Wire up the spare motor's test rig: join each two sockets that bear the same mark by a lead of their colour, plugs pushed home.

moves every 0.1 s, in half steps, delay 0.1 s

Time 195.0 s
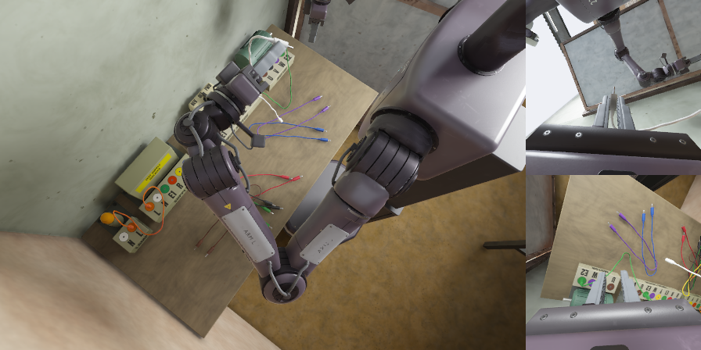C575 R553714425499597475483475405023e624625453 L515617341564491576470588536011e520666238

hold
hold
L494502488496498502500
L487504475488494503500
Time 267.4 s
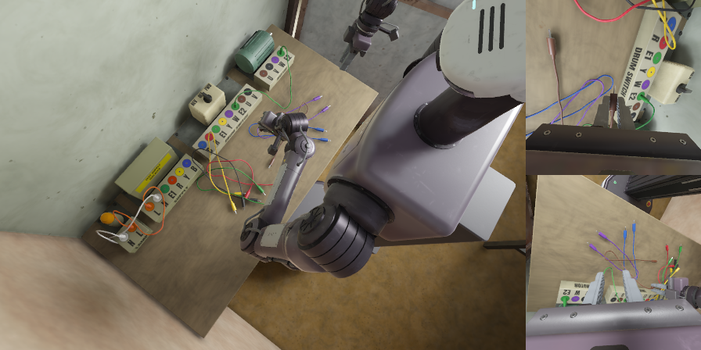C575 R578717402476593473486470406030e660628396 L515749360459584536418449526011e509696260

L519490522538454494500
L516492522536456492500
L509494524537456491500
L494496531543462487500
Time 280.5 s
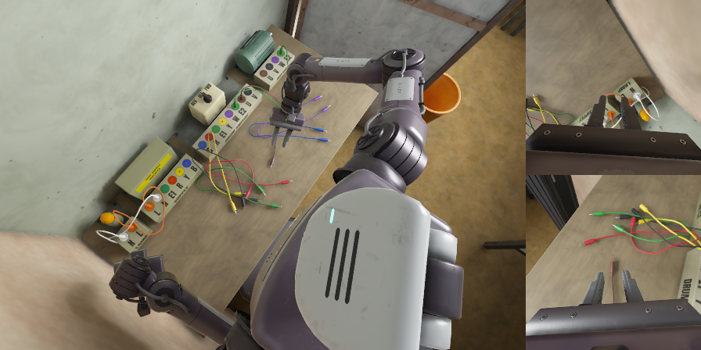C575 R528758345481580444402491520030e592659354 L431724243483598512403485483023e511700189

R497530498494516488500
R500516497496508495500
R502506497498502499500
hold
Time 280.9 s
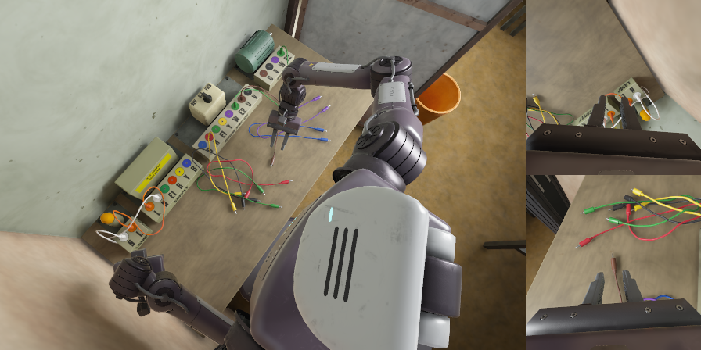C575 R527763345482580443405500530030e589662353 L431724243483598512403485483023e511700189

hold
R500500497
hold
R499504494
R495512486500498500500
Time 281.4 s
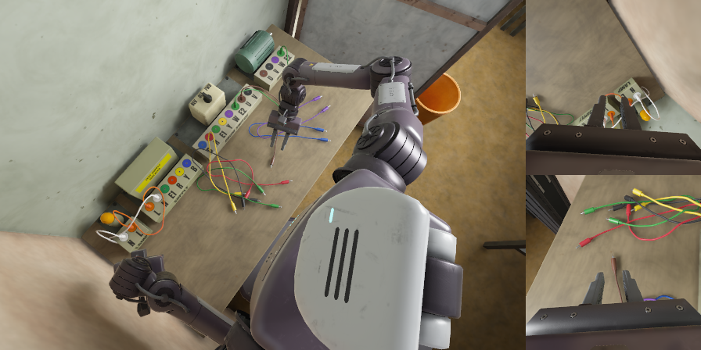C575 R527763344482580443405500530030e589662353 L431724243483598512403485483023e511700189

R493524477500496500500
R488534466500494500500
R490542464500494500500
R489548469500496500500
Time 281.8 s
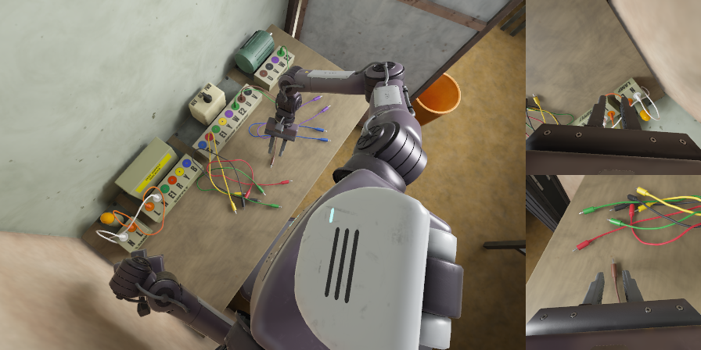C575 R525770338484580442403500526030e585667352 L431724243483598512403485483023e511700189

R493544477
R496532489502498501500
R501520496
hold
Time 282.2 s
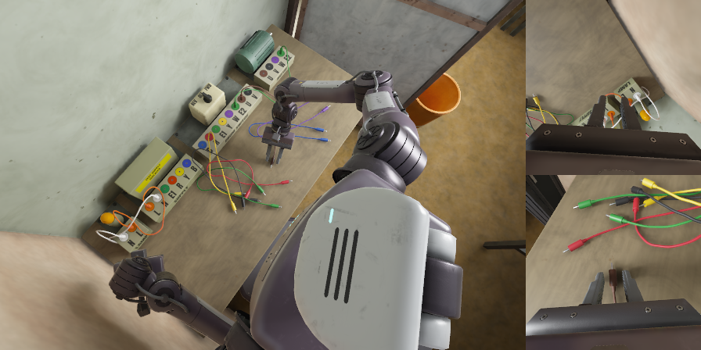C575 R524777335485580442403500525030e582672350 L431724243483598512403485483023e511700189

hold
R501500498500500500470
hold
hold
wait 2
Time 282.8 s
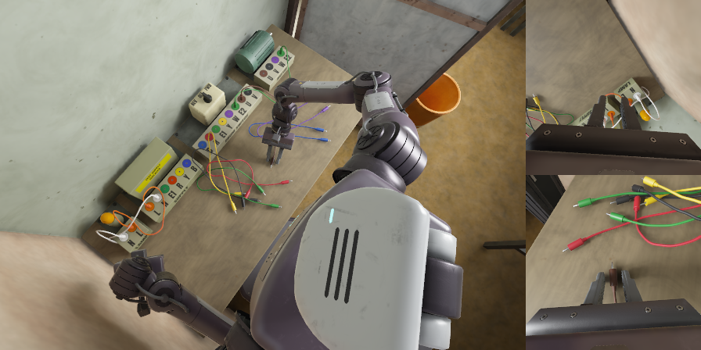C575 R524777335485580442403500525013e582672350 L431724243483598512403485483023e511700189

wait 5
R500502500
hold
R500502500
hold
hold
R500486500
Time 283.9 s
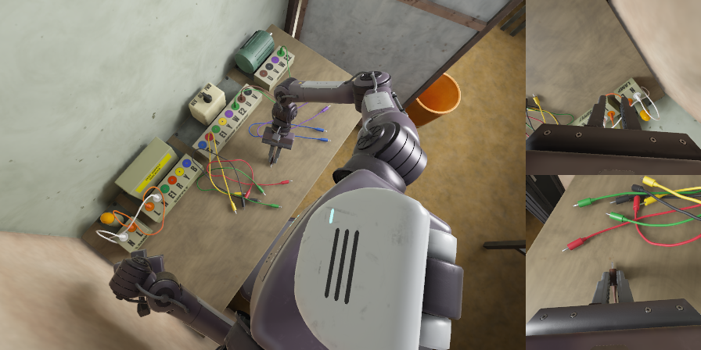C575 R524777335485580442403500525011e581672350 L431724243483598512403485483023e511700189

R499466504503498502500
R502446517511496508500
R504434531521492516500
R508438552530486523500
